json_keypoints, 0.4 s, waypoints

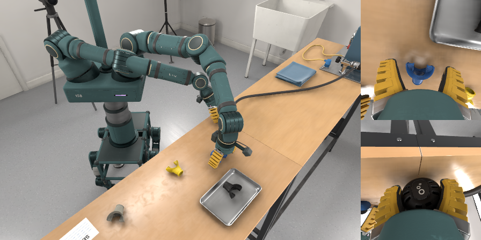R 304 589 30, 25 56 -79, -86 50 8, 68. L 558 557 28, -5 -5 -100, 71 -71 0, 76. Camera 1168 414 781, -74 -2 -67, -1 100 -2
{"right": {"points": [274.7, 521.9, 124.5, 342.5, 567.2, 26.0, 266.3, 611.0, 33.2]}, "left": {"points": [564.5, 562.6, 147.5, 592.4, 522.4, 27.7, 524.2, 590.6, 27.8]}}

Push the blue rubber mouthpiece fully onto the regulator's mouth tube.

{"right": {"points": [274.8, 521.6, 123.2, 336.5, 570.4, 25.2, 272.0, 607.2, 31.3]}, "left": {"points": [564.1, 561.9, 135.5, 587.2, 527.8, 15.7, 529.4, 585.3, 15.9]}}
